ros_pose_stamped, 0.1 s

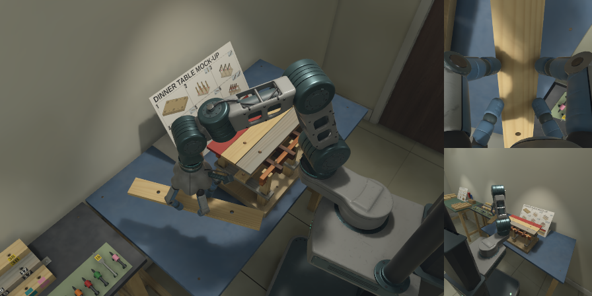R 489 241 1016, 1 1 -100, 56 83 2, 67, tips 0 -43 157, 43 0 157, 0 43 158, -43 0 157. Base. Camera 162 686 1881, 30 -57 -76, -88 -47 0
pose: {position: {x: 0.4893, y: 0.2412, z: 1.0165}, orientation: {x: 0.295, y: 0.955, z: 0.007, w: 0.004}}
gripper: {position: 0.0670}
thumb: {thumb_x: 0.0000, thumb_y: -0.0431, thumb_z: 0.1573}
index: {index_x: 0.0427, index_y: 0.0000, index_z: 0.1574}
middle: {middle_x: 0.0000, middle_y: 0.0429, middle_z: 0.1577}
ring: {ring_x: -0.0429, ring_y: 0.0000, ring_z: 0.1574}
base: {forward: 0.0000, left: 0.0000, turn_left: 0.000}

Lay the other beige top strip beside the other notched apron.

pose: {position: {x: 0.4798, y: 0.2028, z: 1.0554}, orientation: {x: 0.236, y: 0.972, z: 0.004, w: 0.000}}
gripper: {position: 0.0523}
thumb: {thumb_x: 0.0000, thumb_y: -0.0332, thumb_z: 0.1551}
index: {index_x: 0.0268, index_y: 0.0000, index_z: 0.1532}
middle: {middle_x: 0.0000, middle_y: 0.0260, middle_z: 0.1534}
ring: {ring_x: -0.0270, ring_y: 0.0000, ring_z: 0.1532}
